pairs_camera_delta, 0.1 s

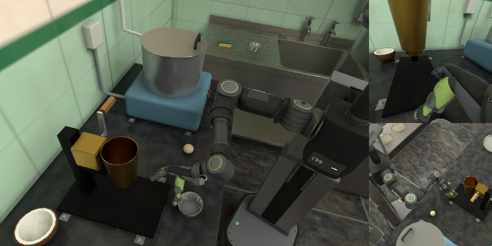R -69 222 772, -53 82 22, -67 -56 49, 83, tips 16 -8 110, 25 104 108, 6 109 110, -11 108 107, -30 101 89. Camera 781, 9 -72 -69

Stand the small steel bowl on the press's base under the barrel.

position x=+43 y=+3 z=-1 rotation rx=+0.3 ry=-2.1 rz=-2.1 thumb thumb_x=+0 thumb_y=-9 thumb_z=-3 index index_x=+0 index_y=+12 index_z=-8 middle middle_x=+0 middle_y=+9 middle_z=-6 ring ring_x=+0 ring_y=+8 ring_z=-6 little little_x=-2 little_y=+8 little_z=-7
